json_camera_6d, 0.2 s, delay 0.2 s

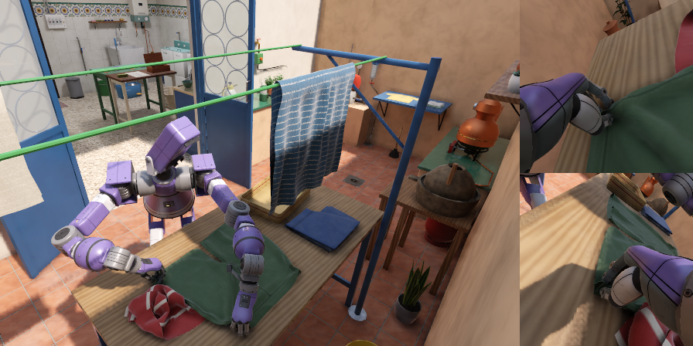R -425 424 1198, -3 87 50, 76 -31 58, 0, tips 16 46 121, 22 60 125, 4 60 125, -12 57 122. L -69 531 1042, -3 87 50, 20 -48 85, 0, tips 17 -46 121, 29 -55 124, 4 -56 123, -13 -55 122. Base. Camera 995, 4 -87 -50
{"right": {"position": [-0.425, 0.424, 1.198], "rotation": [-0.654, -0.390, 0.649, 0.756, -0.307, 0.578], "gripper": 0.000, "thumb": [0.016, 0.046, 0.121], "index": [0.022, 0.060, 0.125], "middle": [0.004, 0.060, 0.125], "ring": [-0.012, 0.057, 0.122]}, "left": {"position": [-0.069, 0.531, 1.042], "rotation": [-0.978, -0.130, 0.162, 0.205, -0.483, 0.852], "gripper": 0.000, "thumb": [0.017, -0.046, 0.121], "index": [0.029, -0.055, 0.124], "middle": [0.004, -0.056, 0.123], "ring": [-0.013, -0.055, 0.122]}, "base": [0.000, 0.000, 0.000]}

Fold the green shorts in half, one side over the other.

{"right": {"position": [-0.425, 0.427, 1.199], "rotation": [-0.654, -0.394, 0.646, 0.756, -0.303, 0.580], "gripper": 0.000, "thumb": [0.020, 0.074, 0.104], "index": [0.020, 0.038, 0.115], "middle": [0.004, 0.047, 0.120], "ring": [-0.012, 0.054, 0.122]}, "left": {"position": [-0.069, 0.535, 1.043], "rotation": [-0.978, -0.131, 0.162, 0.205, -0.483, 0.851], "gripper": 0.000, "thumb": [0.020, -0.075, 0.104], "index": [0.020, -0.038, 0.117], "middle": [0.005, -0.046, 0.120], "ring": [-0.013, -0.053, 0.122]}, "base": [0.000, 0.000, 0.000]}
